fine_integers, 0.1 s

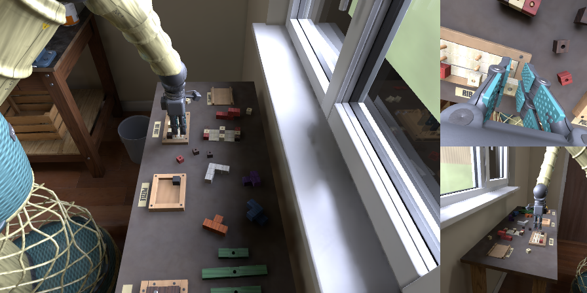R 673 -81 67, 0 0 -100, -49 -87 0, 19. Base. Camera 400 -803 779, 36 58 -73, 86 -52 1
67329,-8124,6670,30401,-7915,-55,1926,0,0,0

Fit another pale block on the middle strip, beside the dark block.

67638,-7892,6470,30443,-7920,-4,0,1,1,1
